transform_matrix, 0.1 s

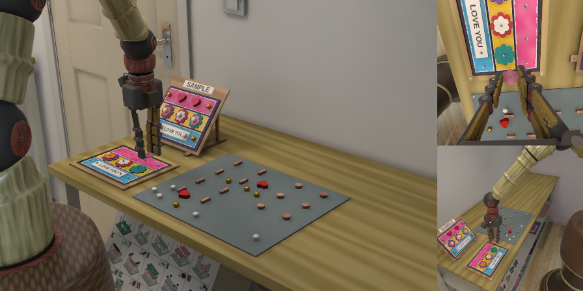R 385 534 70, 1 0 -100, 91 42 1, 27. Base. Camera 83 -966 716, 29 87 -39, 95 -32 -3
matrix: -0.420 0.907 0.005 0.385 0.907 0.420 0.001 0.534 -0.002 0.005 -1.000 0.070; gripper: 0.027
base: 0.000 0.000 0.000

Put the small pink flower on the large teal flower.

matrix: -0.444 0.896 -0.002 0.367 0.896 0.444 0.005 0.554 0.005 0.000 -1.000 0.057; gripper: 0.026
